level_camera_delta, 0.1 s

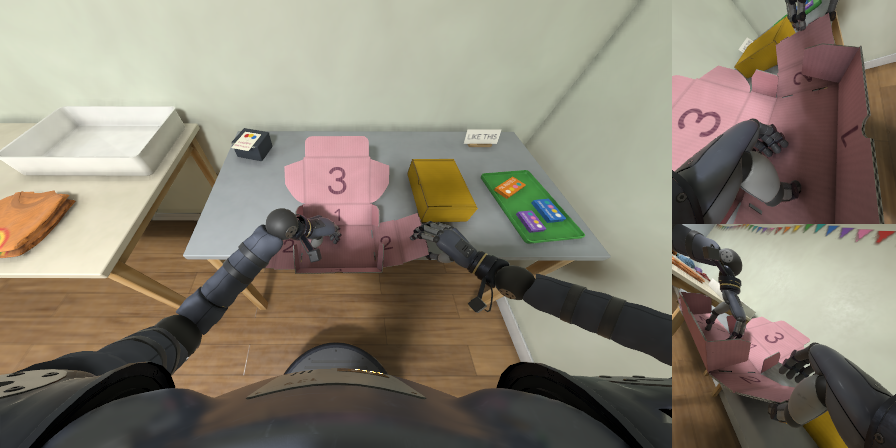R 239 555 317, -45 76 48, -52 -65 55, 44, tips 15 17 125, 21 76 126, 4 76 126, -13 77 122, -28 79 109. L -33 616 351, 0 100 1, -78 1 -62, 52, tips 15 -13 124, 22 -81 125, 4 -80 125, -13 -81 121, -27 -83 109. Base. Head 0 55. Camera 1393, 0 82 58, 100 0 0

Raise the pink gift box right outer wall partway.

R468461504495500496503t500497500i500502500m500503499r500502500l500502500 L500512499500500500485t501491500i500498500m500500501r500500500l500499500 B500500500
